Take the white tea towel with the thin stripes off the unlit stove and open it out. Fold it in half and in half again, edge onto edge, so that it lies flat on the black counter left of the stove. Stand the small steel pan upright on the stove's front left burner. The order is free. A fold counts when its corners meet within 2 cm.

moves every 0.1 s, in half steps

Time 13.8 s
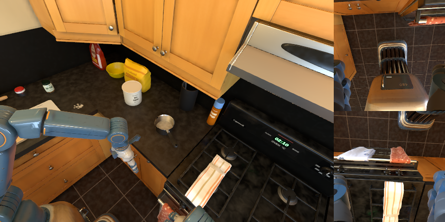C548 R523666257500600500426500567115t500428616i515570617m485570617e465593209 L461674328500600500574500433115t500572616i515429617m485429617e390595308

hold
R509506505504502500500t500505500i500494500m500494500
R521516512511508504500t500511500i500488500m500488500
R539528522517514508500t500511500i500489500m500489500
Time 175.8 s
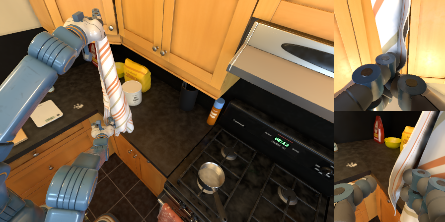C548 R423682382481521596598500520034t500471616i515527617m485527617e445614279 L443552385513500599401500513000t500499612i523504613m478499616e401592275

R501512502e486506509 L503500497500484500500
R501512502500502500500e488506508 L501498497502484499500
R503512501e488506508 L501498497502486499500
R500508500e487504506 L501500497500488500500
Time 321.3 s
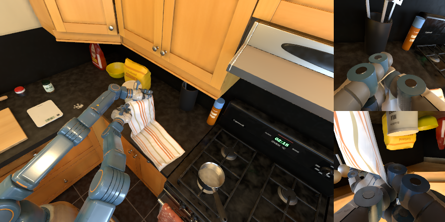C548 R449677407514514598402486516000t500504610i524500615m478492610e461636287 L481675435588534532542471414000t500499613i522495618m478496617e407651345

Le484488508
Le481490511
Le481492511
Le482494508
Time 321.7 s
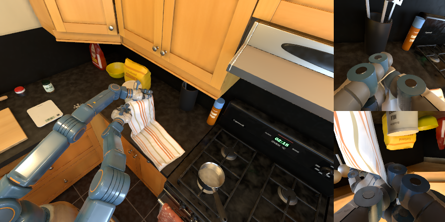C548 R449677407515514598402486516000t500504610i524500615m478492610e461636287 L481675436588534532542471414000t500499613i522495618m478496617e403648347

hold
Le484498508
Le479500512
hold
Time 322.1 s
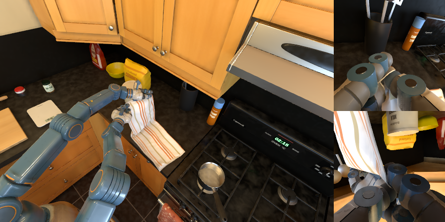C548 R449677407515514598402486516000t500504610i524500615m478492610e461636287 L481675435588534532542471414000t500499613i522495618m478496617e399648349

Le484504509
hold
Le483504510
hold
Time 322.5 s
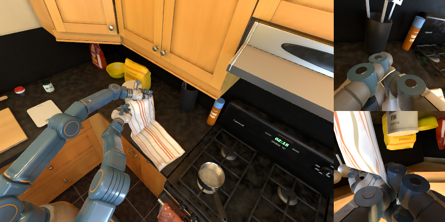C548 R449677407514514598402486516000t500504610i524500615m478492610e461636287 L481675435588534532542471414000t500499613i522495618m478496617e396648351

Le484508509
R497488503499498498500 L494494505499498498500
R492470510 L483488515498492496500
R487458515500496496500 L476484520498490496500
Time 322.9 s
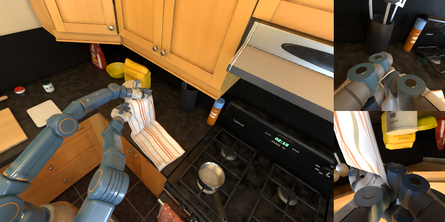C548 R449674408514514598402487516000t500504610i524500615m478492610e460634287 L479674437588533534544470416000t500499613i522495618m478496617e392648352

R485454516500496496500 L474484521498488496500
R484466518498496496500 L473492523498488496500
R483486521498496496500 L473500523498490496500
R482508519500496496500 L479510521498492496500
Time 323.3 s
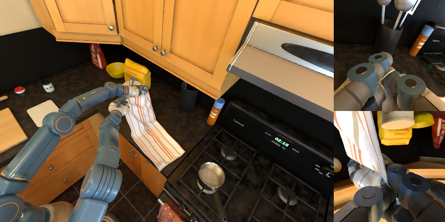C548 R445667412511514598401490512000t500504610i524500615m478492610e455633288 L473672442586532541550467420000t500499613i522495618m478496617e390647353

R485524516 L485514516497494497500
R489534509501498497500 L492516506497496499500
R495534503 L497516499497498499500
R508528488501502502500 L511512486500502500500
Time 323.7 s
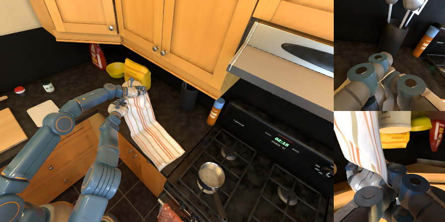C548 R443674415510514599401492511000t500504610i524500615m478492610e453638291 L471676444585531543552465422000t500499613i522495618m478496617e389649353

R524516471502504508500e537498485 L527504468502508504500
R533508461501506513500e547490478 L537498456503512505500
R537504456501506513500 L538496454503514505500e505488496
R534506458501506511500 L536498455502514504500
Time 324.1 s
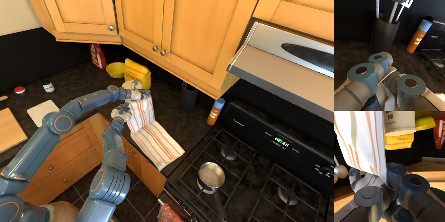C548 R449677407513514598402484515000t500504610i524500615m478492610e462637287 L478677436587533536547467418000t500499613i522495618m478496617e390646352

R533506461501506511500 L534498458503514503500
R534502460501506513500 L537496456503514503500
R535502457500504513500 L539496456503512503500
R535500457499504512500 L539496456505510502500
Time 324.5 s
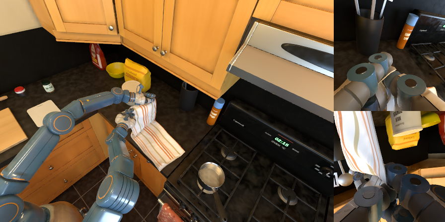C548 R457678398515515598405475519000t500504610i524500615m478492610e470633281 L487676427589535529539470413000t500499613i522495618m478496617e392644351

R534500460499506512500 L537496456504510500500
R530502464499504512500e533492472 L533496461503510501500
R527502468500504509500e531496472 L528498465503510501500
R520500477501504506500 L521500475
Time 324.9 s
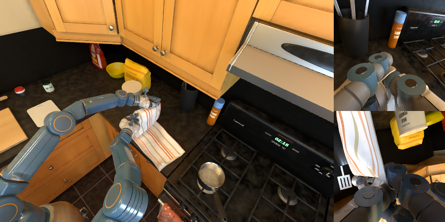C548 R464678390517517597408468522000t500504610i524500615m478492610e477631274 L494676418591534523533473409000t500499613i522495618m478496617e394642349

R507498490 L508500490
hold
hold
hold
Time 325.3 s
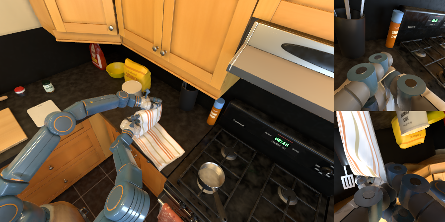C548 R465678389518517597409466523000t500504610i524500615m478492610e478630273 L495676417591534522532473409000t500499613i522495618m478496617e395642349

hold
hold
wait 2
L499498498
hold
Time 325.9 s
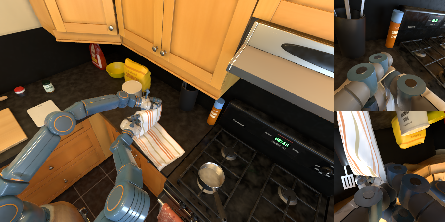C548 R465678389518517597409466523000t500504610i524500615m478492610e477630273 L495676417591534522532473409000t500499613i522495618m478496617e395642349

hold
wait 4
R511516486499502507500 L512514483502502499500
R524534471498504514500 L525528469502504499500
R531542462499504516500 L533538463501506502500
